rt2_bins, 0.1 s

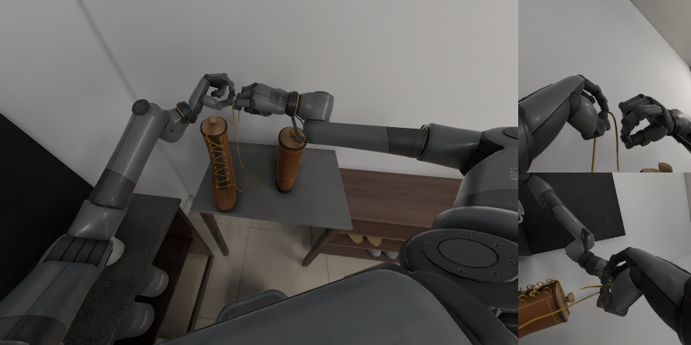R 604 -98 361, 69 58 -43, -20 72 66, 4, tips 18 32 107, 25 61 109, 6 44 75, -13 40 67. L 631 -87 397, -4 -98 -18, -52 17 -83, 0, tips 16 -40 108, 24 -50 108, 6 -44 65, -13 -42 58. Base. Camera 124 -21 630, 62 -17 -76, -27 -96 0

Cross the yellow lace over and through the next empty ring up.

0 130 130 127 129 128 127 245 128 128 128 128 128 128 128 128 128 128 128 128 128 128 128 128 128 128 255 128 128 128 128 128 128 128 128 128 128 128 128 128 128 128
